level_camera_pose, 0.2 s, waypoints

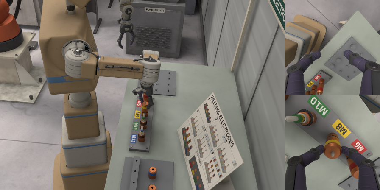R 57 1145 1223, 0 100 0, -58 0 81, 32, tips 0 -24 146, 0 24 146. L -61 1024 1624, 0 100 0, 79 0 61, 49, tips 0 33 146, 0 -33 147. Base. Camera 1245, 2 66 75, 100 -4 0
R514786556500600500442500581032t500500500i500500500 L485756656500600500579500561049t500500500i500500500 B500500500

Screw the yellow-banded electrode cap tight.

R514786556500600500486500599018t500510497i500485496 L485756656500600500579500561050
